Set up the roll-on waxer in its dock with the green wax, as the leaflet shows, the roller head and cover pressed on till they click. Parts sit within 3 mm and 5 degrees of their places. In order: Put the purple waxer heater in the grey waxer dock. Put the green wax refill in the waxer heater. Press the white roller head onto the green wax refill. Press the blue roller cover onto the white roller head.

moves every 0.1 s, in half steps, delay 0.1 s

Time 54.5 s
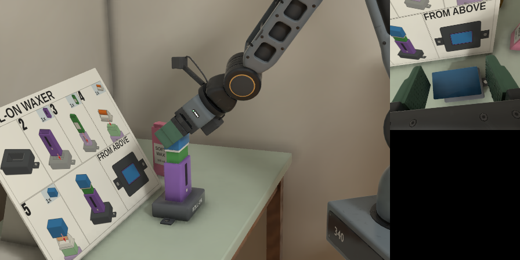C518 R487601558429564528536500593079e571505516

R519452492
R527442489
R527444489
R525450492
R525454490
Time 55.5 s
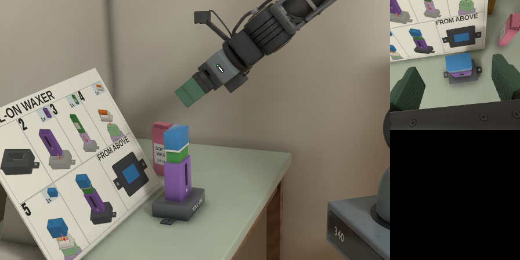C518 R499576554428564528536500593094e597501500

R519468492
R512480495
hold
hold
hold
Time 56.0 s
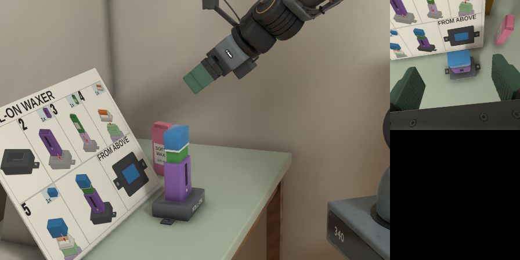C518 R502572553428564528536500593094e602501497

hold
hold
hold
hold
hold
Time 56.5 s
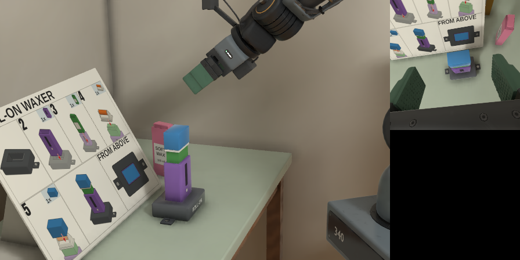C518 R502572553428564528536500593094e601501497

hold
hold
hold
hold
hold
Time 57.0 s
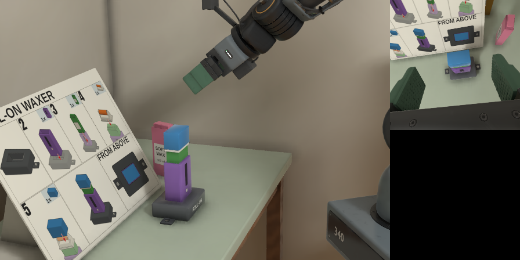C518 R502572553428564528536500593094e601501497

done
